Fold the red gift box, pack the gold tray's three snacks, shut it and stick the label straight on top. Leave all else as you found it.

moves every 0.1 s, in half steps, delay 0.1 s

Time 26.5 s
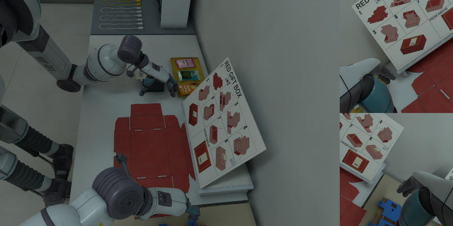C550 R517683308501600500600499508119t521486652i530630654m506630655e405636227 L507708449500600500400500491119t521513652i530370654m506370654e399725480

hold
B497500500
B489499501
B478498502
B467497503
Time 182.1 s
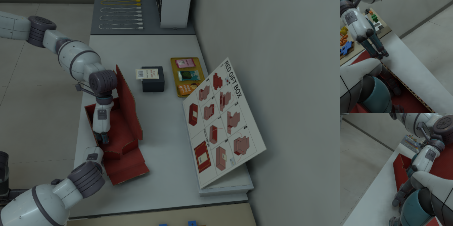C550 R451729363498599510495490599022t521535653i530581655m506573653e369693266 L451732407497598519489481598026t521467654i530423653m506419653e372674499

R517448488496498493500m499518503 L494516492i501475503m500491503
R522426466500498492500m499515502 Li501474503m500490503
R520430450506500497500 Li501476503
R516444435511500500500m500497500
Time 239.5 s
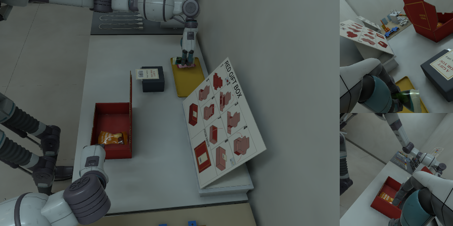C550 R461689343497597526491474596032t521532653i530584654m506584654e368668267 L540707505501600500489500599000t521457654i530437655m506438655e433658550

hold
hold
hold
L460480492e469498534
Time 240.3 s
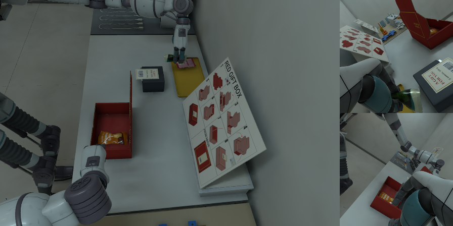C550 R461689343497597526491474596032t521532653i530584654m506584654e367668267 L523700501501600501490499599000t521457654i530437655m506438655e418659564

L395498474e426506551
L393500472e427504547
L392498474e427500544
L391500475e429496542
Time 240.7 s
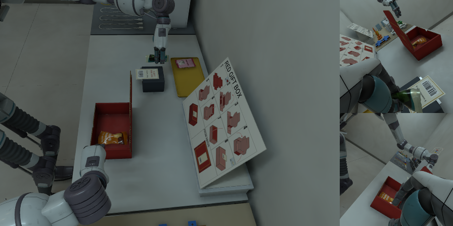C550 R461689343497597526491474596032t521532653i530584654m506584654e368668267 L504699496501600501490499600000t521457654i530437655m506438655e406659572

L393500475
L392502474
L395500471
L399500461
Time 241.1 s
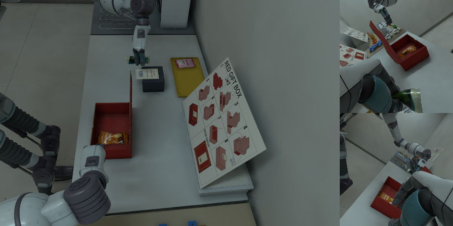C550 R461689343497597526491474596032t521532653i530584654m506584654e367668267 L480699490501600501490499600000t521457654i530437655m506438655e391658580

L407500446
L428502428
L452504409e524524481
L477506397e552538464
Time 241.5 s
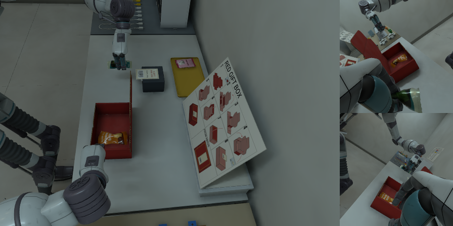C550 R461689343497597526491474596032t521532653i530584654m506584654e368668267 L459700476501600501490499600000t521457654i530437655m506438655e386660581

L495504393e567546448
L504506392e574550438
L507504392
L505506391
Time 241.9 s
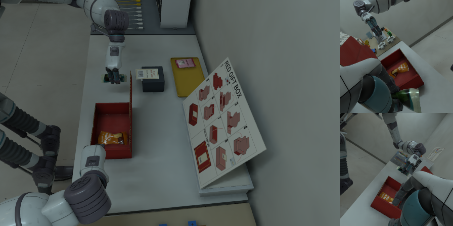C550 R461689343497597525491474596032t521532653i530584654m506584654e368667267 L459701452500600501490499600000t521457654i530437655m506438655e402670568

L508502391
L507506392
L507516398
L506546419
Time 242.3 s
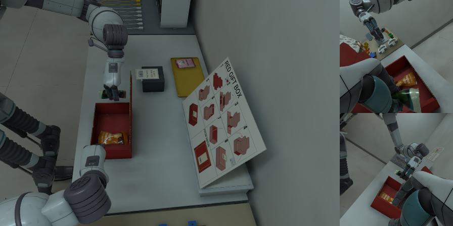C550 R461689343497597525491474596032t521532653i530584654m506584654e368667267 L460702429500600501490499600000t521457654i530437655m506438655e417679550

L503578445
L501598470
L500602489
L499586501
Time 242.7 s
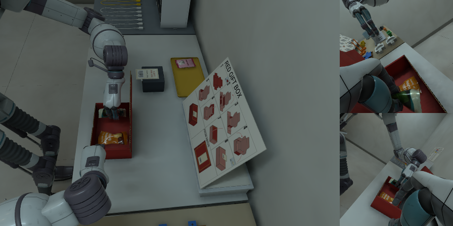C550 R461689343497597526491474596032t521532653i530584654m506584654e368668267 L461719417499600501490499600000t521457654i530437655m506438655e415688543

L499560504
L500530503
L499512501
hold
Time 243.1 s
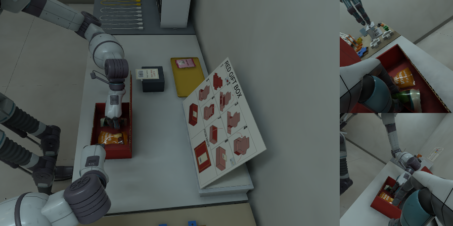C550 R461689343497597526491474596032t521532653i530584654m506584654e368668267 L461730418500600500490500600000t521457654i530437655m506438655e411691543

hold
hold
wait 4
L500496500t502487496i499508497m500504498
L500494500t501498498i500495500m500492500
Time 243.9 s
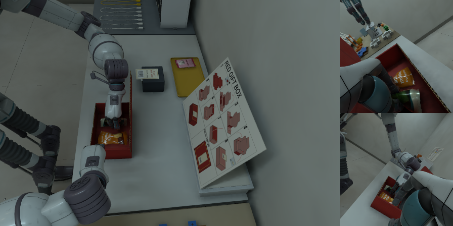C550 R461689343497597526491474596032t521532653i530584654m506584654e368668267 L461730418500600500490500600000t521457654i530437655m506438655e411691543

L500492500t501517500i500472503m500472501
L500494500t500530500i500466501m500462500
L500494500t500531499i499472499m500469499
L501490499t500517499i499483497
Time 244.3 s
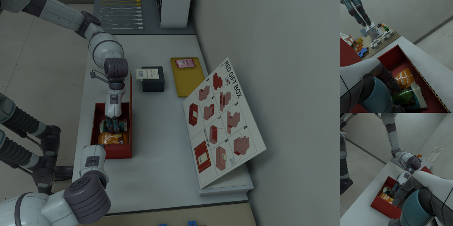C550 R461689343497597526491474596032t521532653i530584654m506584654e368668267 L461729418500600500490500600058t521482654i530405657m506402656e412690543

L501476496t500505499i500492498
L501460490e523484497
L500446489
L501436490
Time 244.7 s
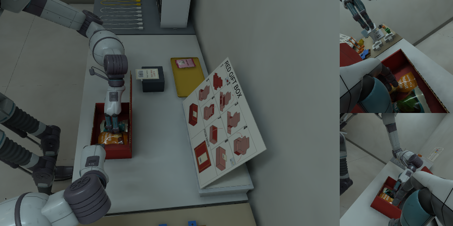C550 R461689343497597526491474596032t521532653i530584654m506584654e368668267 L461721416500600500490500600069t521487653i530397655m506397655e416688543

L501434490
L501438499
L498458540
L496480585
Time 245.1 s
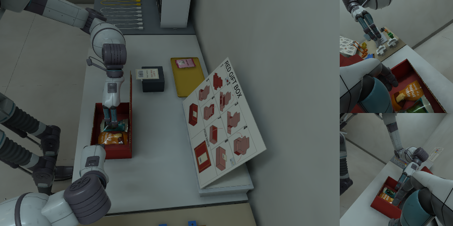C550 R461690343497597526491474596032t521532653i530584654m506584654e368668267 L461708418500600500490500600069t521487653i530397655m506397655e419683544

L491490608
L491492610
L492492609
L495492606
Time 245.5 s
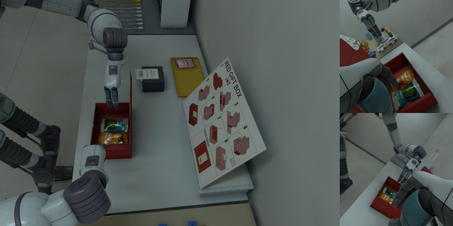C550 R461689343498597526491474596032t521532653i530584654m506584654e367668267 L460706439501600500490500600069t521487653i530397655m506397655e409677559

L493492605
L493492608
L495492609
L502492607
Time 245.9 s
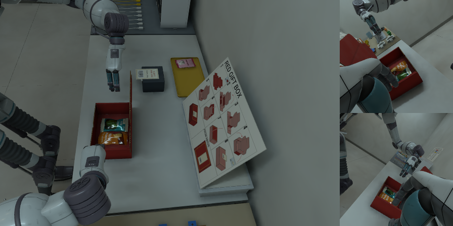C550 R461689343498597526491474596032t521532653i530584654m506584654e367668267 L458704465501600500491500600069t521487653i530397655m506397655e389664578

L517494603501498501500e448446545
L536496598
L557500588501498501500
L572502578501496501500
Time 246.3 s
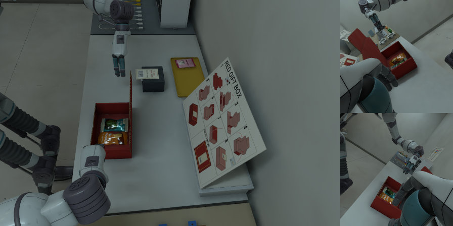C550 R461689343498597526491474596032t521532653i530584654m506584654e367668267 L465703487500600500489500599069t521487653i530397655m506397655e380655585

L582504568501494501500
L589506561500494500500
L593506556501496499500
L593504556501496499500e548506479
